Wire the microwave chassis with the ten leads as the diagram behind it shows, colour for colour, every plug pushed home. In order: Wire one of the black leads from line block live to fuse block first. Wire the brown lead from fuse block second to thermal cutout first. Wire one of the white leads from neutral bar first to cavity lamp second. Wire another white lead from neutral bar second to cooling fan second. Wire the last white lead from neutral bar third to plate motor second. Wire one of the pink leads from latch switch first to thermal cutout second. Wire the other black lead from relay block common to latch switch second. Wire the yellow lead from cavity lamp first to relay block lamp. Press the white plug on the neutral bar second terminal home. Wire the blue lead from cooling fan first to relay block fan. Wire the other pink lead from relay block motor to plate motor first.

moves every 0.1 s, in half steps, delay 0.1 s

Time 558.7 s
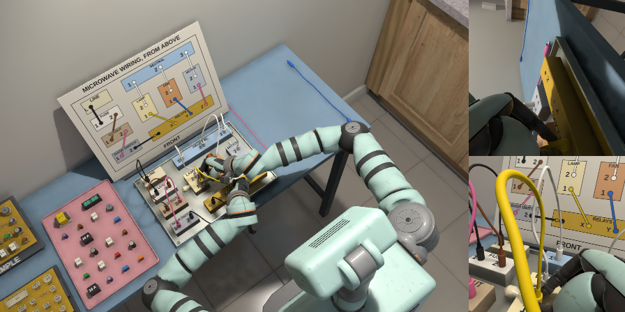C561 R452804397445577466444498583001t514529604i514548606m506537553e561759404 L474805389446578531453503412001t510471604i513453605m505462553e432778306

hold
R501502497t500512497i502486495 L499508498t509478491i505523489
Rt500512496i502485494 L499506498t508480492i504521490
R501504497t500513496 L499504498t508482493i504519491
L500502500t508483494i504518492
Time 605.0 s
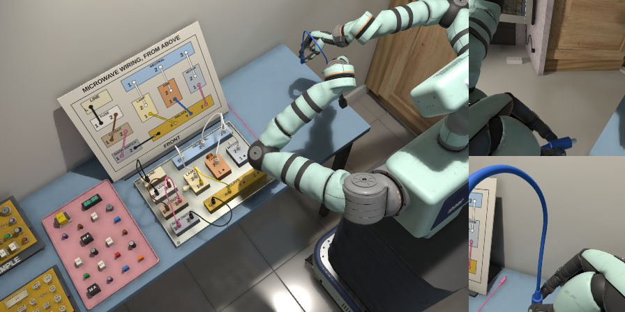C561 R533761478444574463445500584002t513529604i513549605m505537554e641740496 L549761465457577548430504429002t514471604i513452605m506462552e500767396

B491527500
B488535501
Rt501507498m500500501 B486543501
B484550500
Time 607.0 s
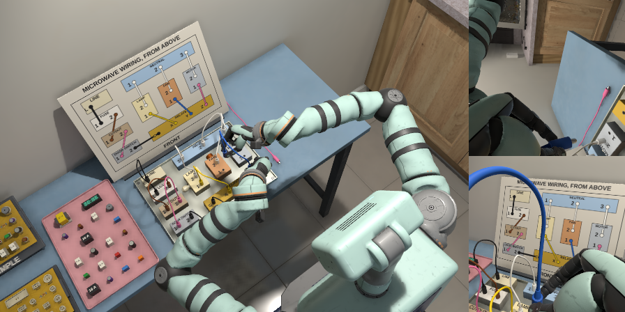C561 R474761398445575463445500583001t513529604i513549605m505537555e583740417 L490761385457576548430505429002t514471604i513452605m506462552e443767316

hold
hold
hold
hold
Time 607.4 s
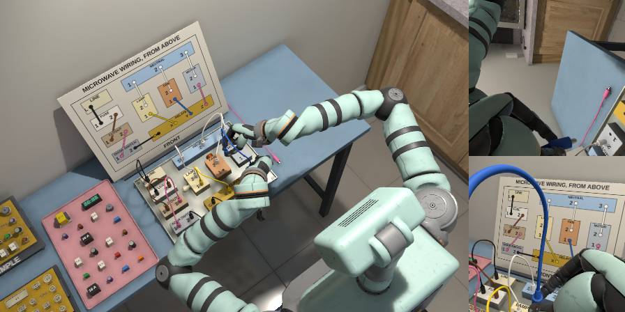C561 R475761398445574463445500583001t513529604i513549605m505537555e583740417 L491761386456576547430505429002t514471604i513452605m506462552e442767316

hold
R503504501 L503504501
R503538501502500499500 L501538502498500501500
R500574500 L499574503
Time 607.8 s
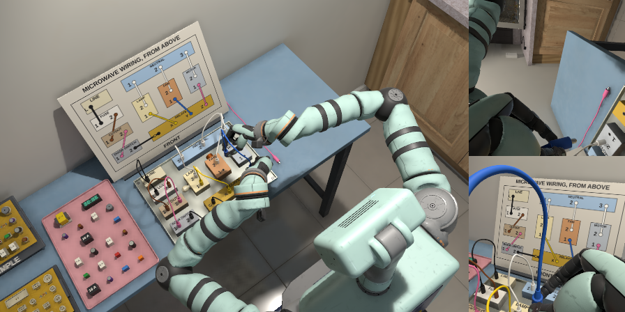C561 R475762399445575463445500583001t513529604i513549605m505537555e583740417 L491763386456577547430504429002t514471604i513452605m506462552e443767316

R497588502502500499500 L497586506499500503500
R495586507503500498500 L494582510499500503500
R492580514503500498500 L490578515499500503500e518558471
R488572519 L486572520499500503500e517548474
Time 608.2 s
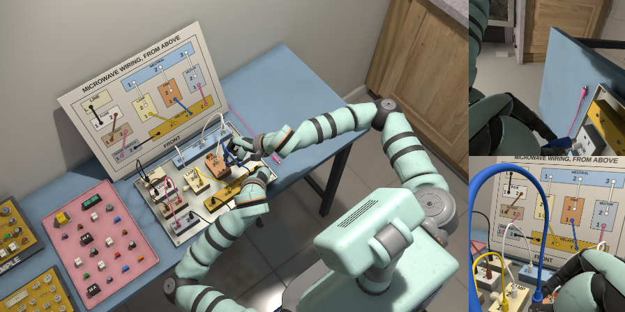C561 R474782400446576464445499583001t513529604i513549605m505537555e583752417 L490782388455577546430502428002t514471604i513452605m506462552e445780310

R484566525502500499500t501507498 L482564524e513536479
R484560528t501509497i501492497m500500499 L481558527498500501500e512526484
R484548525t501510497i501491497 L483550526
R488536519t502511496i502490496 L486536520
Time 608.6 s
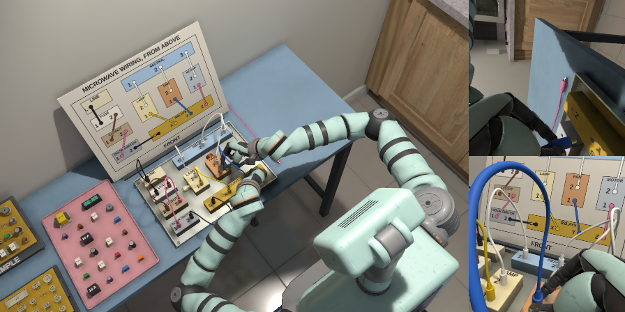C561 R470797406447577465444499583001t513530604i513549605m505537554e580761415 L485796394454577545430501428002t514471604i513452605m506462552e448789305

R493520508t502512496i502488496m500500499 L493518508
Rt501508498i501493498
Rt500506498i500495498
hold
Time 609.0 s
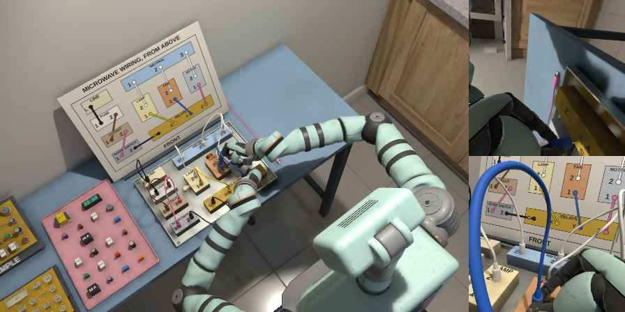C561 R468801408446577465444499583001t513530604i513550605m505537553e579764413 L484800396454577545430501428002t514471604i513452605m506462552e449791304

Ri501494498m500500501
Lt500490497i502511496
R499496498
L499496498
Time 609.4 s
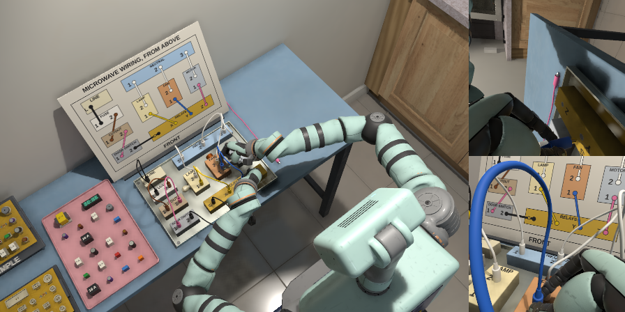C561 R468801408446577465445499583001t513530604i513550605m505537554e579764413 L484800396454577545430501428002t514471604i514452605m506462552e449791304

hold
hold
hold
R503500498503500501500 L504502500
R504502500504500500500 L507506501502500499500
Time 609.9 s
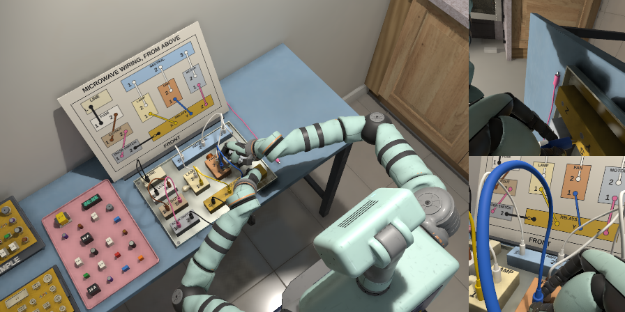C561 R468801408446577465444499583001t513530604i513550605m505537554e579764413 L484800396454577545430501428002t513471604i514452605m506462552e449791304

R504500500
hold
L502498499
hold
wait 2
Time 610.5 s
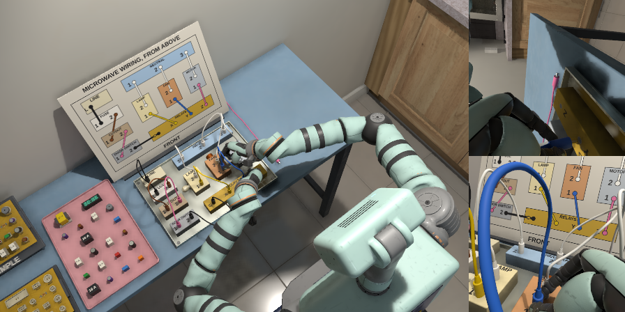C561 R469801409446578466444498583001t513530604i513550605m505537554e579764413 L485802397455577546430502428002t513471604i514452605m506462552e450791304

R501498497501500502500 L501496497499500498500
L500496496
R501502497 L500500496
R502504499 L501504497
R502504499 L502504499
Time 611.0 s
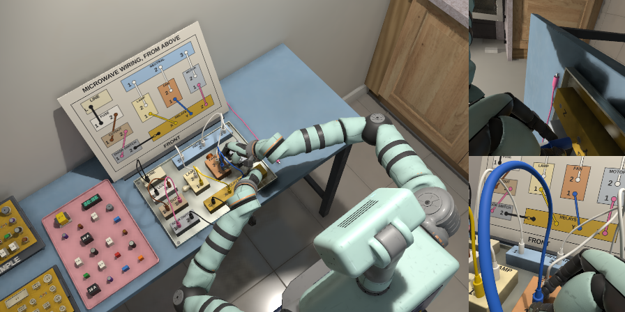C561 R468802408446577467445497583001t513530604i513550605m505537554e579765413 L484802396455577545430502428002t513471604i514452605m506462552e450791304

R501504497 L502504499
R501504497 L501504497
R503506498i501492498 L501504497
R503506498t500507498i501491498 L498506497
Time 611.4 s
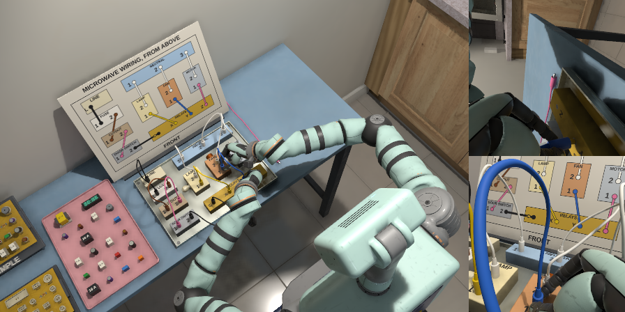C561 R469803409446577467445497583001t513530604i513550605m505537554e579766413 L485803396455577545430502428001t512471604i514452605m506462552e450792303

R502506499t500508498i502489497m500500499 Lt503490497
Rt500510497i502488496 L499504498
Rt500511496i502487495 L497504499499500498500
Rt500513495i502486494
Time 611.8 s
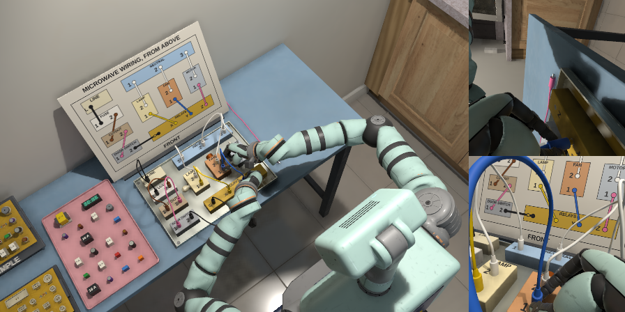C561 R469804409446577467445497583000t514530604i514549606m505537553e580766413 L485804396455577546430502428001t512471604i514452605m506462552e450793303

Ri502487495 L499502498500500500500
hold
hold
R499504498
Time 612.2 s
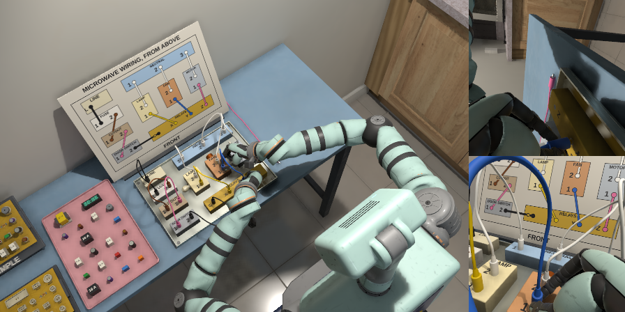C561 R469804409446577467445497583000t514531604i513549605m505537553e580766413 L484804396456577546430502429001t512471604i514452605m506462552e450793302

hold
R499506498
R499506498
hold
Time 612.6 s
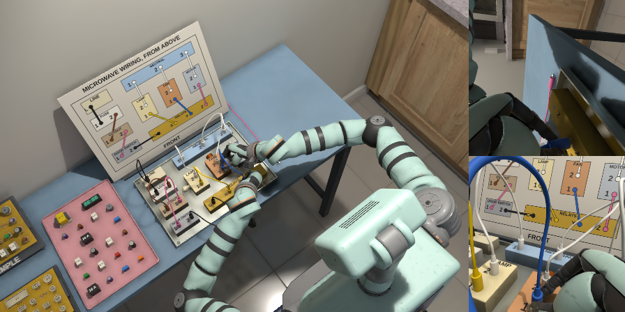C561 R469804409446577467444497583000t514531604i513549605m505537553e580767413 L484804396456577546430502429001t512471604i514452605m506462552e450793302

hold
L498504501t505484494i503517493m500501501
L498506501t505477490i504524488
L498508501t505476490i502525487
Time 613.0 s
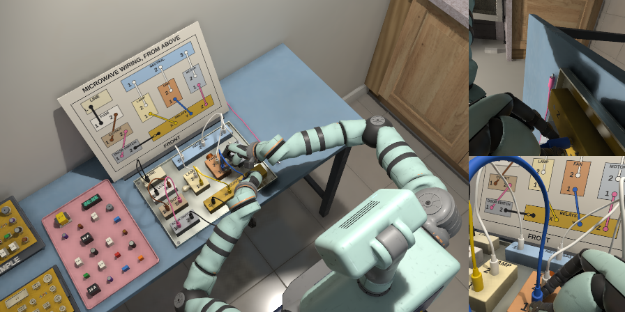C561 R469804409446577467444497583000t514531604i513549605m505537553e580767413 L484804396456577546430502429001t513470604i519452606m506462553e450793302

L497508499i499525486
L496508498t508477490i503525487m500499499
L495510498i504524488
L495512498
